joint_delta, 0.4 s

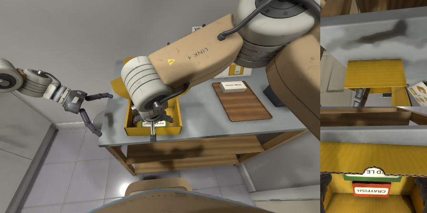R joints 111 -15 -109 98 -72 -4 115, 370 2 866, 34 -1 -94, 5 100 0, 126, tips 0 -74 146, 0 74 146. L joints 100 51 -114 97 -37 34 -36, 409 189 884, -5 -71 -71, 100 -6 -1, 126, tips 0 93 133, 0 -93 134. Torso joints 441. Base. Head -5 52. Camera 103 -3 1304, 62 -5 -79, -8 -100 0

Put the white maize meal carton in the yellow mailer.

R648616506654546589529500i500500500 L500499500500500500501500t500500500i500501500 B500500500
